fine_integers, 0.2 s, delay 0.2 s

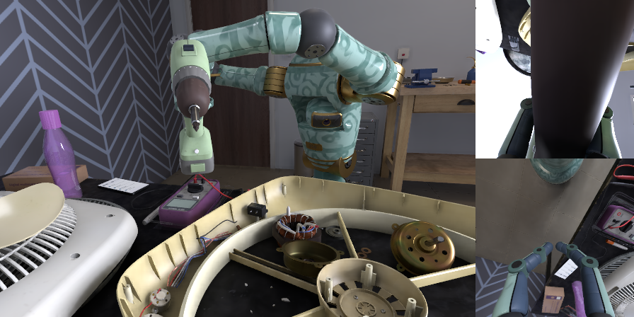R 319 -232 227, 0 0 -100, 50 87 0, 2, tips 0 -7 97, 0 6 97. L 556 95 251, 37 69 -62, -88 47 0, 0, tips 0 12 93, 0 7 91. Camera 787 506 323, -59 -75 -31, -77 63 -5
31929,-23155,22654,-8142,-30311,-60,223,0,-713,9681,0,600,9715,55647,9531,25133,-11912,19730,5716,0,0,1196,9297,0,661,9094

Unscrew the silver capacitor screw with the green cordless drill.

31921,-23144,22655,-8142,-30314,-60,220,0,-705,9681,0,590,9717,54212,9206,25495,-15253,20067,5648,0,0,-1432,7416,0,3666,4596
